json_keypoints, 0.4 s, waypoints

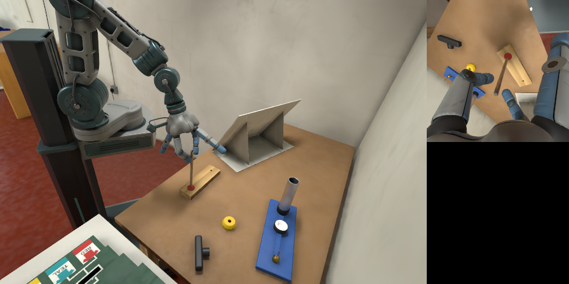R 247 -276 921, 23 -25 -94, 74 67 0, 31, tips 0 -25 158, 124 0 138, 0 26 158, -124 0 138. Base. Camera 34 -854 1372, 38 75 -54, 91 -41 8
{"arm": {"points": [220.0, -246.0, 1033.8, 228.1, -293.7, 921.0, 266.3, -259.3, 920.9], "thumb": [0.0, -24.6, 157.8], "index": [123.8, 0.0, 138.3], "middle": [0.0, 25.8, 157.6], "ring": [-123.7, 0.0, 138.4]}, "base": [0.0, 0.0, 0.000]}

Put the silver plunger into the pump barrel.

{"arm": {"points": [219.1, -245.5, 1030.7, 233.1, -288.0, 917.9, 259.9, -263.9, 917.9], "thumb": [0.0, -17.0, 154.5], "index": [119.8, 0.0, 142.2], "middle": [0.0, 15.6, 153.5], "ring": [-119.8, 0.0, 142.2]}, "base": [0.1, 0.0, 0.000]}
